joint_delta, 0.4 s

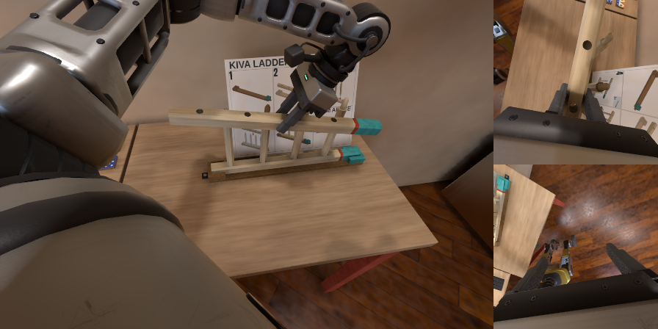R joints -11 138 38 89 -41 106 -152, 358 -298 526, 0 0 -100, 0 -100 0, 110. L joints 106 30 -115 86 -75 105 6, 439 232 237, -30 40 -87, 72 69 7, 32. Torso joints 466. Base. Head 40 50. Camera 99 50 534, 49 41 -76, 64 -77 0

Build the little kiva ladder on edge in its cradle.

L505438536248522522350468 B500500500 E499500
